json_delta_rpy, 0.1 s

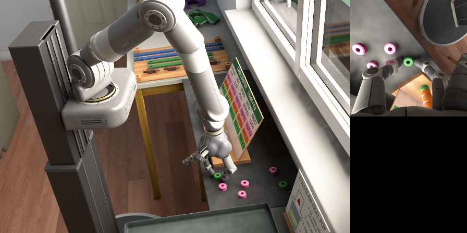R 450 -64 24, 0 0 -100, -83 56 0, 29, tips 0 -28 176, 30 125 157, 0 24 178, -30 120 161. Camera 531 -1227 1083, -14 81 -56, 99 10 -11

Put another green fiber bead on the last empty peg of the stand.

{"arm": {"grip": 0.06, "thumb": {"thumb_x": 0.0, "thumb_y": 1.1, "thumb_z": 0.0}}}
